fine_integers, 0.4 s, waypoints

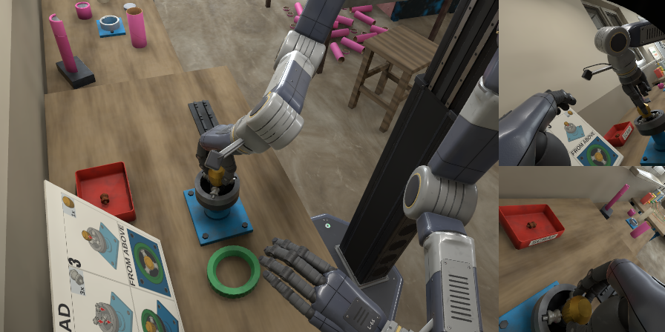R 428 -6 141, 0 1 -100, 44 -90 -1, 28, tips 14 25 124, 23 68 126, 5 68 124, -10 43 56, -22 42 51. L 387 281 205, 32 -69 -65, -44 51 -74, 96, tips 15 26 114, 21 -121 115, 4 -121 116, -13 -121 112, -29 -118 92. Base. Camera 578 496 761, -26 -61 -75, -94 33 6
42764,-588,14065,-30532,-7012,-51,2845,1429,2463,12429,2343,6822,12551,516,6793,12448,-1041,4254,5611,-2202,4180,5101,38703,28087,20548,-8433,26362,-12546,9600,1492,2612,11446,2111,-12081,11505,412,-12108,11619,-1275,-12118,11232,-2864,-11755,9175,0,0,0

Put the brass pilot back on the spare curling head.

42871,-576,14197,-31188,-4086,23,1339,1847,4780,11733,2186,5676,12253,535,5859,12094,-1059,4275,5593,-2161,4186,5108,38738,28156,20540,-8436,26359,-12551,9600,1510,2699,11395,2159,-12111,11462,414,-12116,11616,-1279,-12131,11227,-2862,-11804,9217,15,3,1
